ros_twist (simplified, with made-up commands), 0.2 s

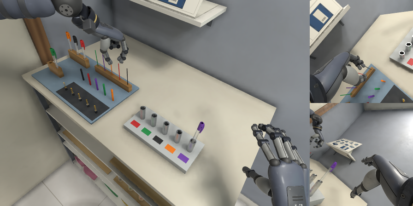R 542 -254 181, 67 61 -43, 32 28 90, 96, tips 15 -12 123, 21 106 124, 4 106 125, -13 107 122, -28 104 102. L 582 241 178, 1 -1 -100, -94 35 -1, 21, tips 15 -29 124, 24 -65 125, 7 -65 126, -10 -40 66, -21 -39 59. Base. Camera 214 -183 553, 58 38 -72, 61 -79 8

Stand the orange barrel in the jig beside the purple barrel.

right_twist: {linear: {x: 0.000, y: 0.000, z: 0.000}, angular: {x: 0.00, y: 0.00, z: 0.00}}
right_gripper: {position: 0.096}
right_thumb: {thumb_x: 0.000, thumb_y: 0.000, thumb_z: 0.000}
right_index: {index_x: 0.000, index_y: 0.000, index_z: 0.000}
right_middle: {middle_x: 0.000, middle_y: 0.000, middle_z: 0.000}
right_ring: {ring_x: 0.000, ring_y: 0.000, ring_z: 0.000}
right_little: {little_x: 0.000, little_y: 0.000, little_z: 0.000}
left_twist: {linear: {x: 0.024, y: 0.231, z: -0.008}, angular: {x: -0.01, y: -0.01, z: 0.25}}
left_gripper: {position: 0.021}
left_thumb: {thumb_x: 0.000, thumb_y: 0.000, thumb_z: 0.000}
left_index: {index_x: 0.000, index_y: 0.000, index_z: 0.000}
left_middle: {middle_x: 0.000, middle_y: 0.000, middle_z: 0.000}
left_ring: {ring_x: 0.000, ring_y: 0.000, ring_z: 0.000}
left_little: {little_x: 0.000, little_y: 0.000, little_z: 0.000}
cmd_vel: {linear: {x: 0.000, y: 0.000}, angular: {z: 0.00}}
